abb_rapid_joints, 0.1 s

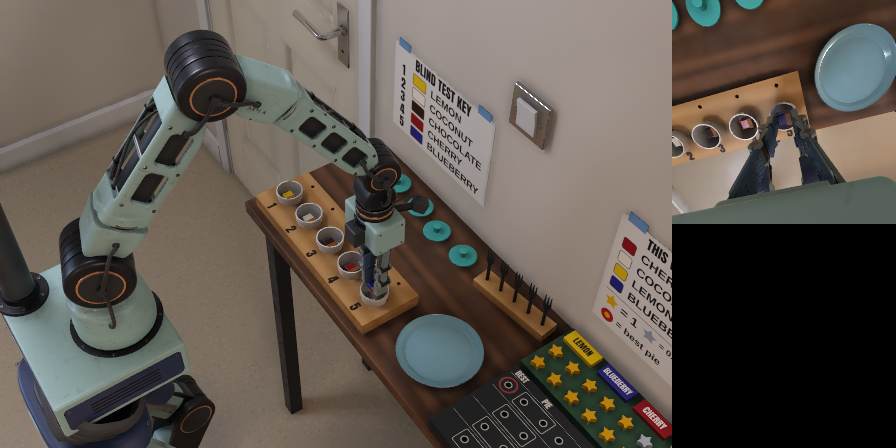R joints 18 29 5 113 -4 38 -9, 463 -111 902, 1 -1 -100, -2 -100 1, 25. Torso joints 362. Base. Camera -136 -929 2164, 36 57 -74, 83 -56 -2
MoveAbsJ [18.3,28.6,5.0,113.5,-4.4,37.6,-9.4], vmax, fine, tool0;
g_MoveTo 24.7;
Set_torso [361.8];
Set_base [0.0,0.0,0.0];

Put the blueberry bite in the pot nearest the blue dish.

MoveAbsJ [18.2,29.3,4.9,113.8,-4.5,36.5,-9.3], vmax, fine, tool0;
g_MoveTo 24.5;
